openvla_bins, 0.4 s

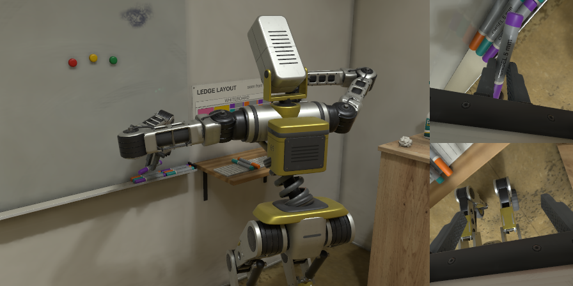R 318 -56 1708, 1 96 28, 97 -8 23, 110. L -252 90 1637, -31 85 43, 82 46 -32, 17. Base. Camera 608, -1 -96 -28

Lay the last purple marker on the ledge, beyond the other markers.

128 128 128 128 128 128 255 66 146 109 139 176 157 26 128 128 128
